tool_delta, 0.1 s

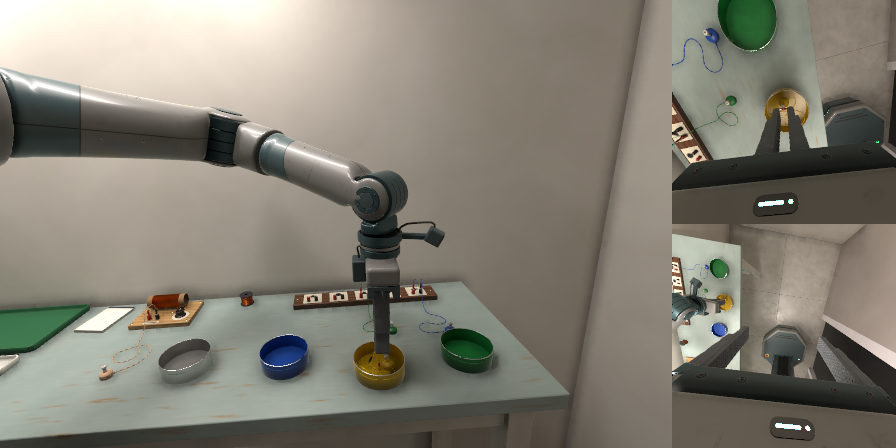R 91 -99 130, 0 100 0, 4 0 -100, 128. L 60 347 470, 0 100 0, -6 0 -100, 14. Camera 405, -2 27 96, 100 6 0

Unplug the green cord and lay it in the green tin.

R500500500500500500500 L498483463500500500510
